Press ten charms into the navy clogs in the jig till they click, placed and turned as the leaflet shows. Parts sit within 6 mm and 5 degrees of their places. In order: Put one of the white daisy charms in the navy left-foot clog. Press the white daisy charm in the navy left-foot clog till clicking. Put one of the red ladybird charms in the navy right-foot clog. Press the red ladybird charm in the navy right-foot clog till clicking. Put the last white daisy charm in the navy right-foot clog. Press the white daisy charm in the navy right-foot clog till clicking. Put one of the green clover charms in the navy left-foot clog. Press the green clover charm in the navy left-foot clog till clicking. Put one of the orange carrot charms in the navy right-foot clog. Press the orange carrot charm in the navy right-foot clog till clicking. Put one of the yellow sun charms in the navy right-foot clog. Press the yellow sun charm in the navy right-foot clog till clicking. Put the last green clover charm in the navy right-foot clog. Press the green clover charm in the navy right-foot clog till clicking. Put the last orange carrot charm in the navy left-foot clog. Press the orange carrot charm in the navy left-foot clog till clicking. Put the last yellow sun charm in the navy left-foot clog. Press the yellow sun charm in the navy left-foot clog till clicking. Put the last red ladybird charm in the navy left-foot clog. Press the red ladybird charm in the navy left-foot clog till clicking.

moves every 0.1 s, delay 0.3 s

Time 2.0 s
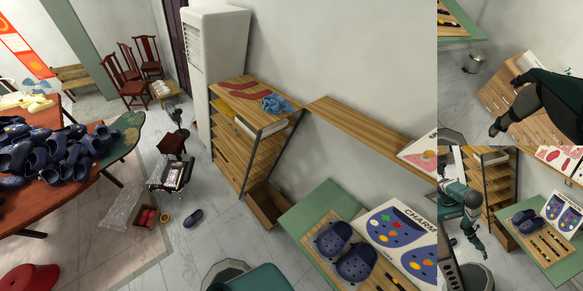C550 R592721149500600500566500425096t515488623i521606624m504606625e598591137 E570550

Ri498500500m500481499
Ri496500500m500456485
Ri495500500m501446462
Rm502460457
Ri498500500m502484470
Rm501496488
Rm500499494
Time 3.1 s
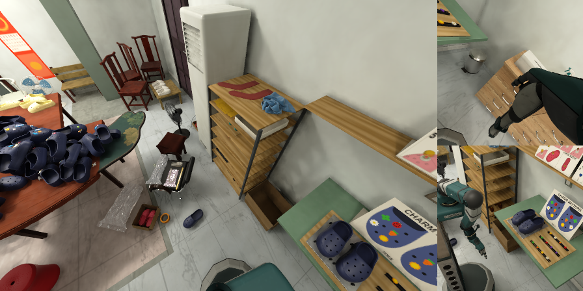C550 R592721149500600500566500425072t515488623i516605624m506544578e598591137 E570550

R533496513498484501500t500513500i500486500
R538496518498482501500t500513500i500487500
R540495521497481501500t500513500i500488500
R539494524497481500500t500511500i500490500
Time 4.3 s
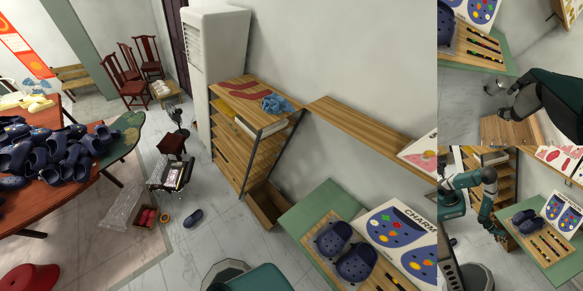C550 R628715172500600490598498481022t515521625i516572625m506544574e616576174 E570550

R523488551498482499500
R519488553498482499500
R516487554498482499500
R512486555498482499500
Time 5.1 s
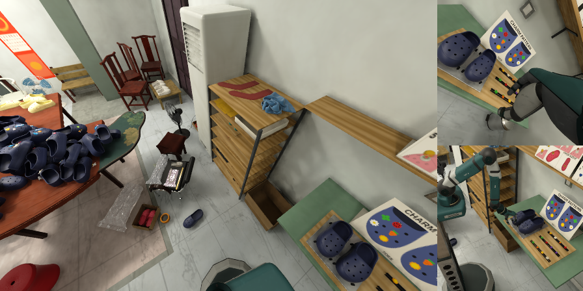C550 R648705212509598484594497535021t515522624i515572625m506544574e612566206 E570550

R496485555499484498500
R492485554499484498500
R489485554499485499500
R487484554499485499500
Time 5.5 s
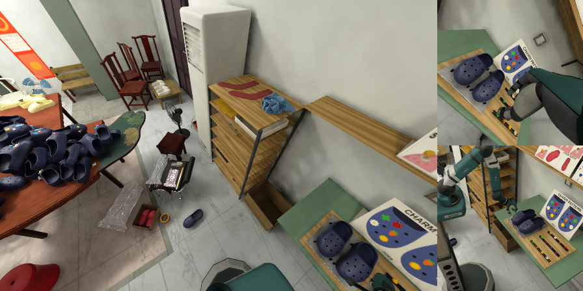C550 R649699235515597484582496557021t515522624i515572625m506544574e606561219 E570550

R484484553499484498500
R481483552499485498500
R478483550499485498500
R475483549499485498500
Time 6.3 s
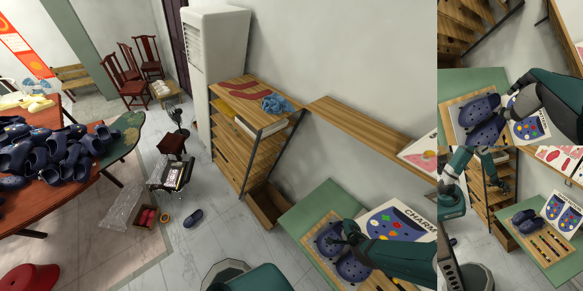C550 R638685278528595489548496587021t515522624i515572625m506544574e588553236 E570550

R464483541500486498500
R462482539500486498500
R460482537500486498500
R459482535500486498500
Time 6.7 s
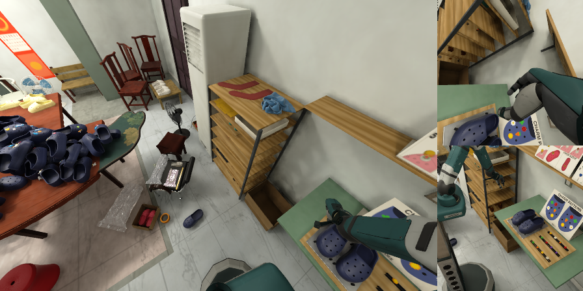C550 R626678297532594493529497596021t515522624i515572625m506544574e578550240 E570550

R457482533500487499500
R456482531500487499500
R455481529500486498500
R453481527500486498500
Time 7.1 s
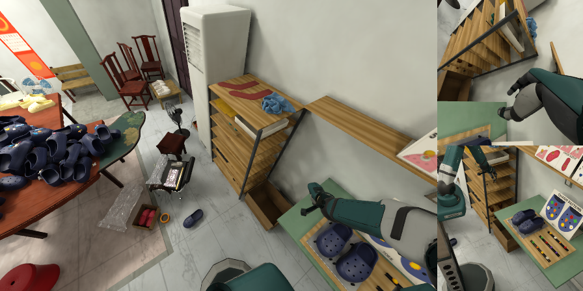C550 R610670313536593500508497600021t515522624i515572625m506544574e569546242 E570550

R451481524500487498500
R451482522500487498500
R451482520500487498500
R456484515500489499500
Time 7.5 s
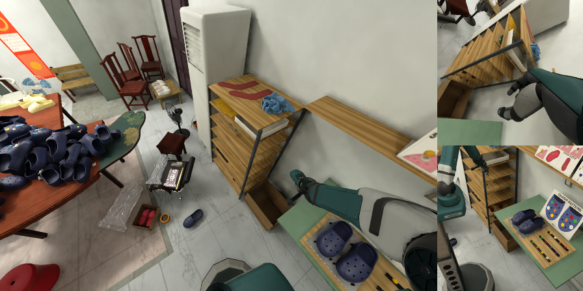C550 R591662325539592507488498599021t515522624i515572625m506544574e559544242 E570550

R465487511501492499500
R478492506501495500500
R489497502500498500500
hold
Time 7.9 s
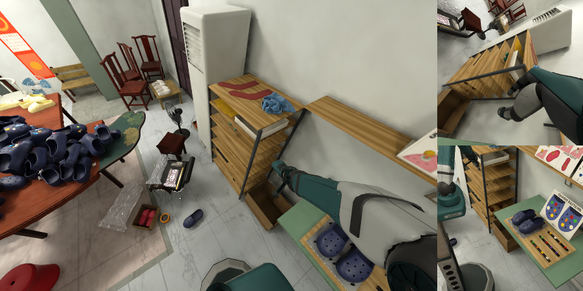C550 R572654334540591514470499595021t515522624i515572625m506544574e552541240 E570550

hold
R500500500500500500500
R500501500
R500504500e500504500
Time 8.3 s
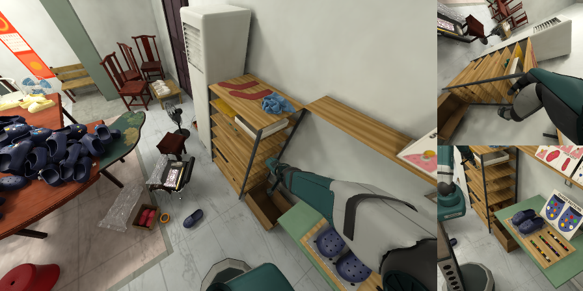C550 R566653335539591516466498594021t515522624i515572625m506544574e550541240 E570550

R500508500e500509500
R500513500e500513499
R500516500e500517499
R500520500e500520500
R500523500e500522501
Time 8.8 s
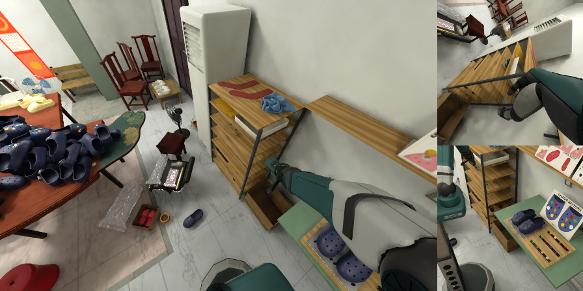C550 R566653335539591516466498594021t515522624i515572625m506544574e550541240 E570550

R500527500e501524503
R500526499e500523502
R500522499e500521500
R500520500e500520500
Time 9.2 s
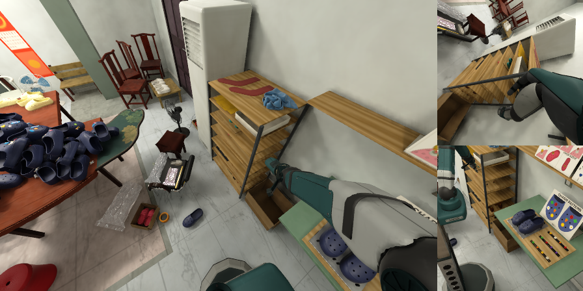C550 R566653336539591516466498594021t515522624i515572625m506544574e550541240 E570550

R500520500e500521500
R500521500e500521500
R500520500e500521499
R500521500e500521500
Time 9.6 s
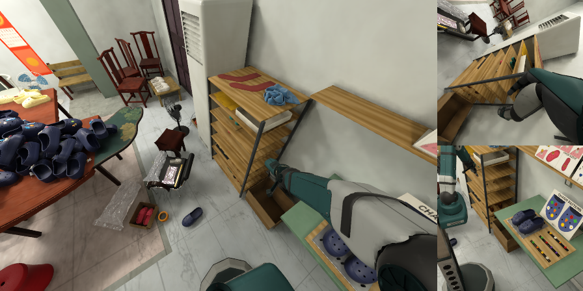C550 R566654335539591516466498594021t515522624i515572625m506544574e550541241 E570550

R500520499e500521500
R500521499e500521500
R500521500e500521500
R500520500e500521500
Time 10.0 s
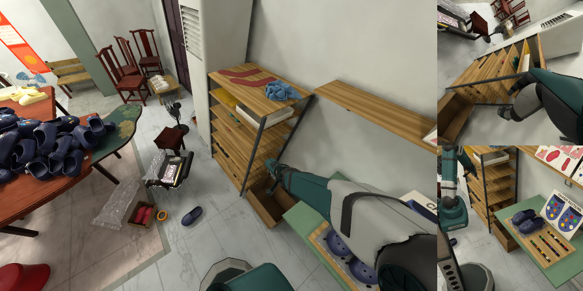C550 R566654336539591516466498594021t515522624i515572625m506544574e550541241 E570550

R500521500e500521500
R500521500e500521500
R500521500e500521500
R500520500e500520499
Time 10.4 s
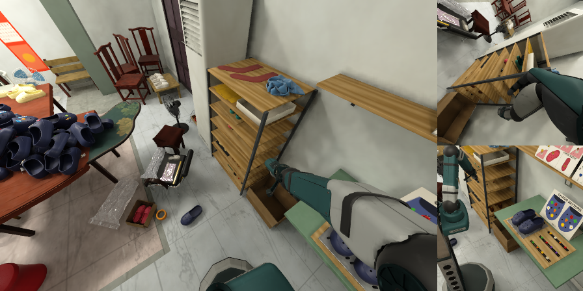C550 R566654335539591516466498594021t515522624i515572625m506544574e550541241 E570550

R500520499e500521500
R500521499e500521500
R500521500e500521500
R500520500e500521500
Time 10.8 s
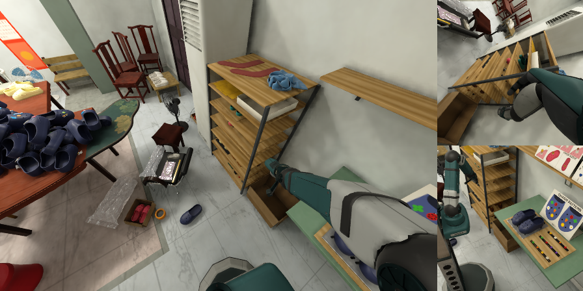C550 R566654335539591516466498594021t515522624i515572625m506544574e550541241 E570550

R500520500e500521500
R500521500e500521500
R500521500e500521500
R500521500e500521500
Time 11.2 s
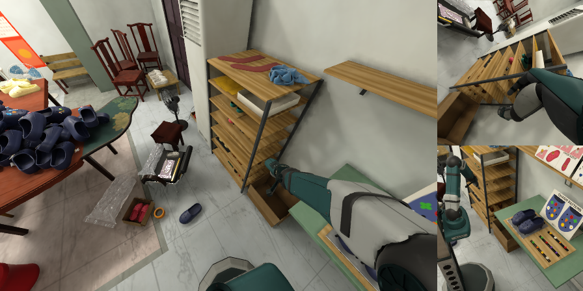C550 R566654335539591516466498594021t515522624i515572625m506544574e550541241 E570550

R500521500e500521500
R500519500e500520499
R500516500e500519497
R500512499e499516496
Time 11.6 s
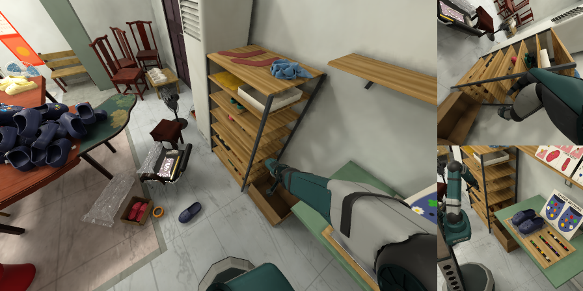C550 R566654335539591516466498594021t515522624i515572625m506544574e550541241 E570550

R500507499e500510497
R500503500
hold
hold
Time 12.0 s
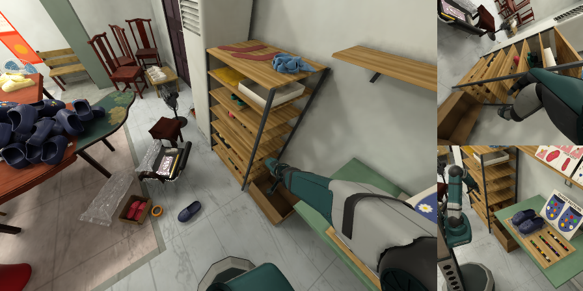C550 R566653335539591516466498594021t515522624i515572625m506544574e550541240 E570550

hold
hold
B501500497
B502500490
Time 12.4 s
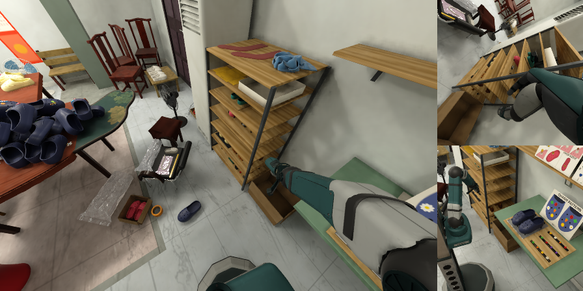C550 R566652335539591516466498594021t515522624i515572625m506544574e550541240 E570550

B504500482
B506500474
R501500499 B509500467
B510500459
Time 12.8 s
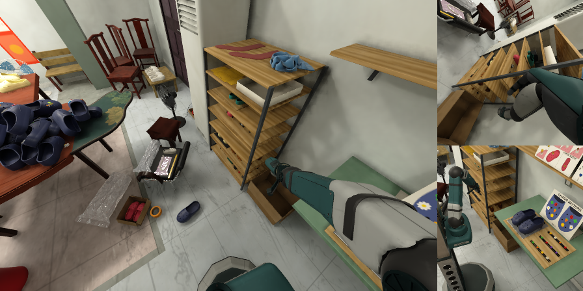C550 R566652335539591516466498594021t515522624i515572625m506544574e549541240 E570550

R502500500 B512500453
B513499447
B514499441
B516499435
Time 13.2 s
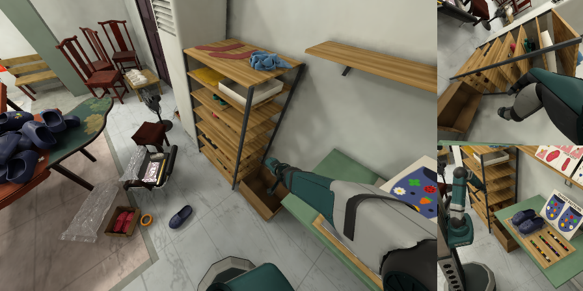C550 R567652335539591516466498594021t515522624i515572625m506544574e548541240 E570550

B517499431
B518499426
R501500499 B519499423
B520498420
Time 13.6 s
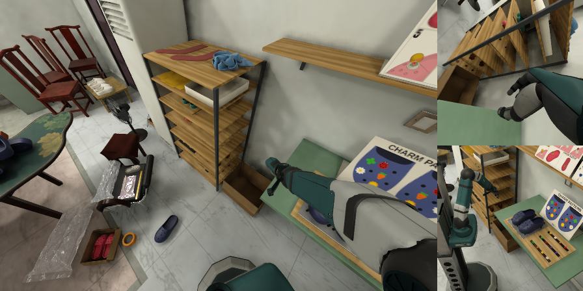C550 R567652335539591516466498594021t515522624i515572625m506544574e548541240 E570550

B521498417
B521498416
B521498416
B521498415
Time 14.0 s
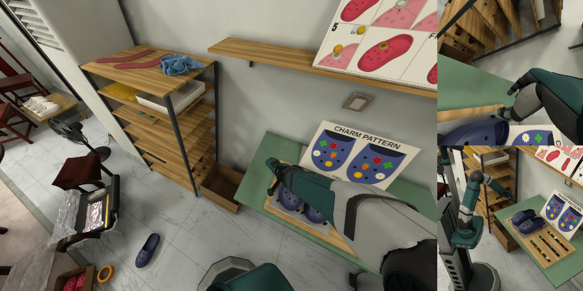C550 R567652335539591516466498594021t515522624i515572625m506544574e547541240 E570550

B521498416
B520498417
B520498419
B520498422
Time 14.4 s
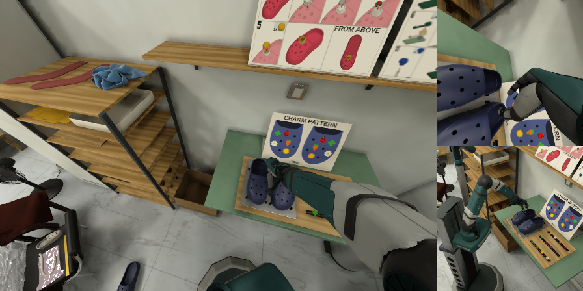C550 R567652335539591516466498594021t515522624i515572625m506544574e547541240 E570550

B519498426
B517498430
B516499434
B515499439
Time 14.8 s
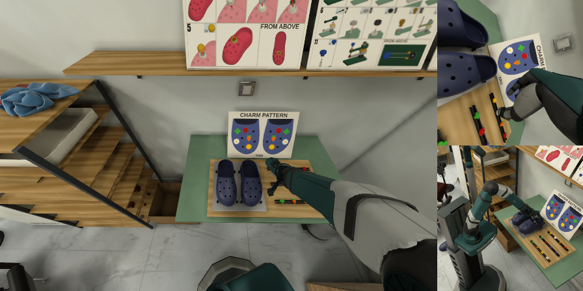C550 R567652335539591516466498594021t515522624i515572625m506544574e547541240 E570550

R500500500 B514499444
B512499450
B510499457
B509499464
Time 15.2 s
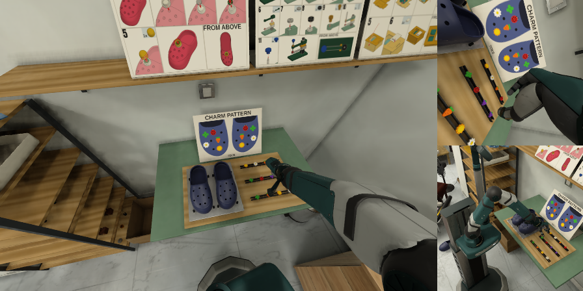C550 R567652335539591516466498594021t515522624i515572625m506544574e548541240 E570550

B507499471
R500500500 B505499479
B503499486
R498500500
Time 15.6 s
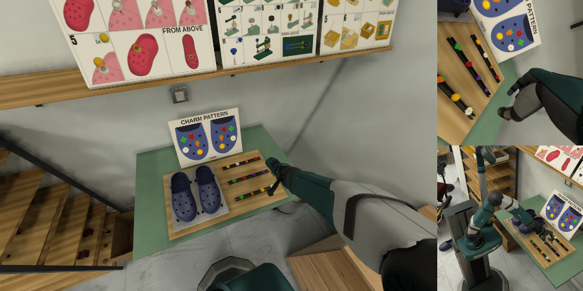C550 R567652335539591516466498594021t515522624i515572625m506544574e549541240 E570550

hold
hold
hold
hold
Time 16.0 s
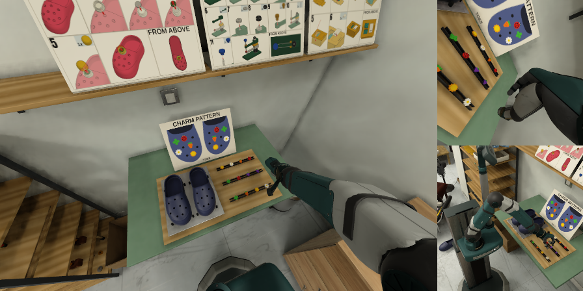C550 R566653335539591516466498594021t515522624i515572625m506544574e550541240 E570550

R500515500 B500500500
R500531500500499499500
R501542500
R501544499501499499500
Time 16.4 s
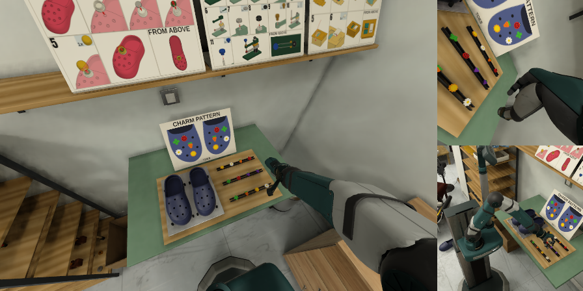C550 R566653336539591516466498594021t515522624i515572625m506544574e550541240 E570550

R501537499501499499500
R500527499
R500514500
hold
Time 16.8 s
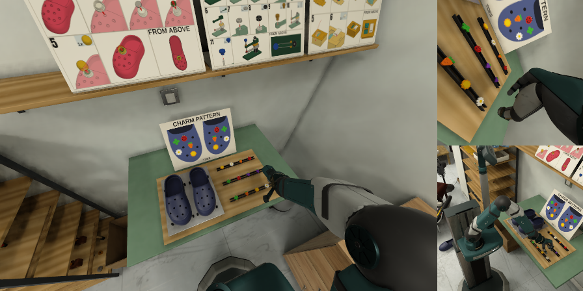C550 R567671335540590517464498593021t515522624i515572625m506544574e551548250 E570550

R500500500
hold
hold
R500510499
R500520499
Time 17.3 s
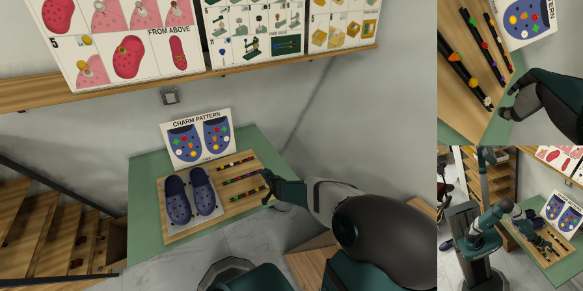C550 R567676335540590517464498593021t515522624i515572625m506544574e552552255 E570550

R500526500
R500526500
R500520499
R500512500
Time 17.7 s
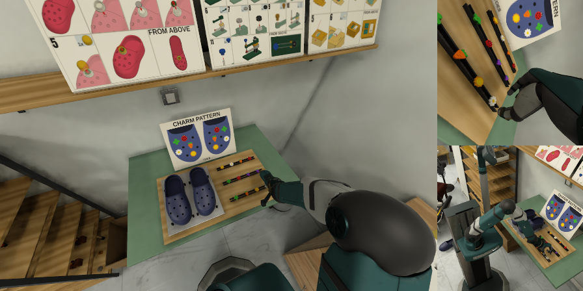C550 R567681335540590517464498593021t515522624i515572625m506544574e553555258 E570550

R500506500
R499504500
hold
hold
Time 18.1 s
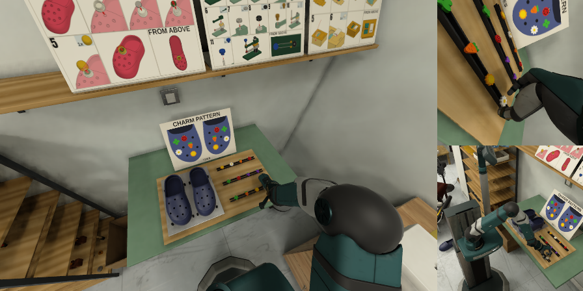C550 R567689335540590517464498593021t515522624i515572625m506544574e553560263 E570550

R500500499
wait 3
Rt500505500i500495500
hold
Rt500505500i500495500
Rt500504500i500495500
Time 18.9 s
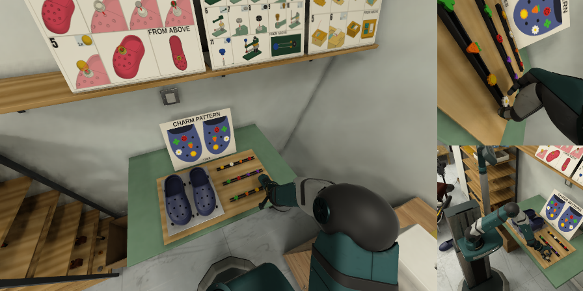C550 R567690335540590517464498593021t515522624i515572625m506544574e553561263 E570550

Rt500504500i500495500
Rt500504500i501495500
Rt500501500i500498500
Rt500502499i500497499m500500498
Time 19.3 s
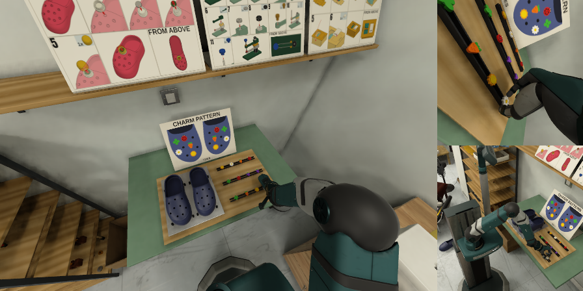C550 R567690335540590517464498593013t515527624i515566625m506544574e553561263 E570550

R500498500m500500497
R500496500t500504499i500496499
R500491500m500500498
R500486500
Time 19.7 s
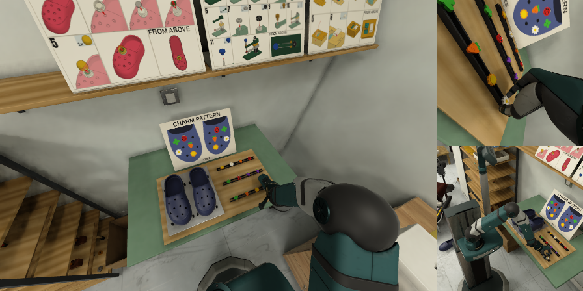C550 R567690335540590517464498593011t515528624i515564626m506544573e553561263 E570550

R495482498501500501500
R485478494502501504500
R473477489504503507500
R462477485506505512500
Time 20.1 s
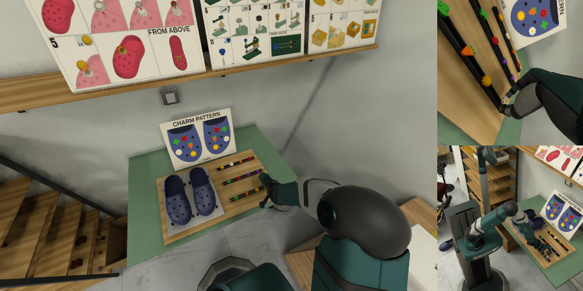C550 R566685335540590517464498593011t515528624i515563626m506544571e553559261 E570550

R454478483507505515500
R451480482507505516500
R451482481506504517500
R450483481506503517500
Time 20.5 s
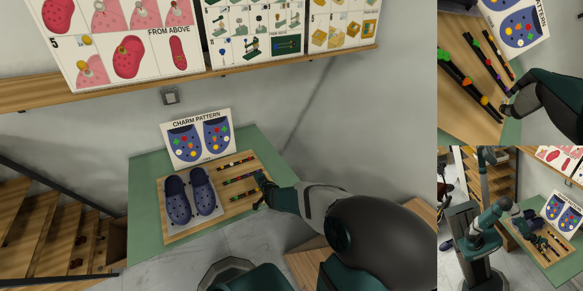C550 R553675330529593522470487595011t515528624i515563626m506544571e548551254 E570550

R450484482505503518500
R450486482504502518500
R455490484503500515500
R463493487502498510500
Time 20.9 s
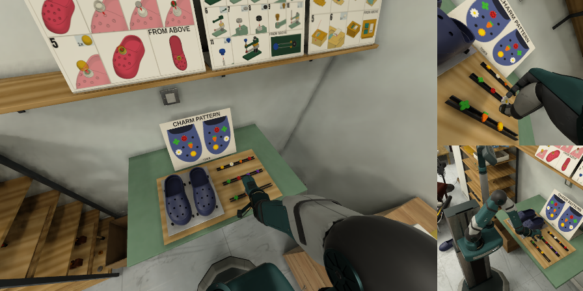C550 R532668323508595530480472594011t515528624i515563626m506544571e541545246 E570550

R475496492501498506500
R488499496
hold
hold
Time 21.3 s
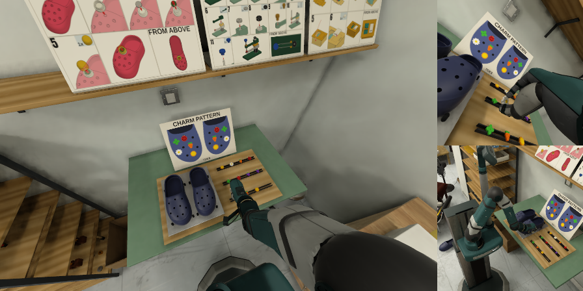C550 R515663317490594533486465593011t515528624i515563626m506544571e535542242 E570550

hold
B496500500
B483500500
B468500499
B458500498
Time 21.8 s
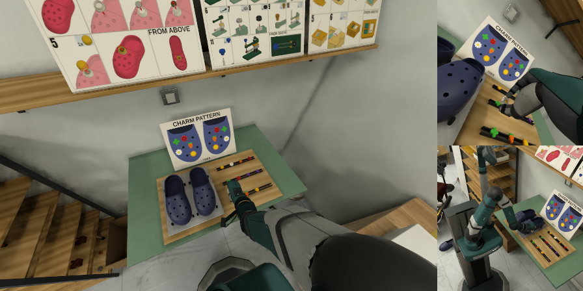C550 R513663316488593533486465593011t515528624i515563626m506544571e534542242 E570550

B460500498
B471500498
B487500499
hold
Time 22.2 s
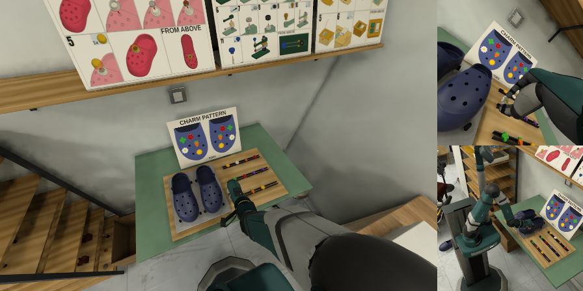C550 R513663316488593533486465593011t515528624i515563626m506544571e534542242 E570550

hold
hold
hold
hold
